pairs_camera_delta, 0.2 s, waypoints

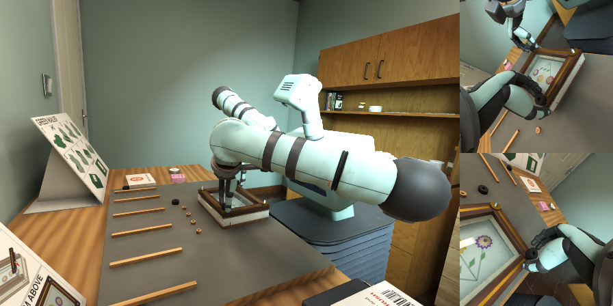R 20 94 752, -5 98 19, -67 -17 72, 34, tips 13 16 105, 20 62 106, 5 63 105. L -9 129 557, -4 98 18, 17 18 -97, 34, tips 13 -16 105, 20 -62 105, 5 -62 105. Base. Camera 1131, 5 -98 -19

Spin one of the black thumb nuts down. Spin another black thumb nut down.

R: position x=+0 y=+0 z=+0 rotation rx=+0.5 ry=-9.5 rz=-1.8 grip=+1 thumb thumb_x=+0 thumb_y=+0 thumb_z=+0 index index_x=+0 index_y=+1 index_z=+0 middle middle_x=+0 middle_y=+1 middle_z=+0 | L: position x=+0 y=-1 z=+2 rotation rx=+1.1 ry=-9.7 rz=-1.5 grip=+1 thumb thumb_x=+0 thumb_y=+1 thumb_z=+0 index index_x=+0 index_y=+0 index_z=+0 middle middle_x=+0 middle_y=+0 middle_z=+0 | base forward=+0 left=+0 turn_left=+0.0
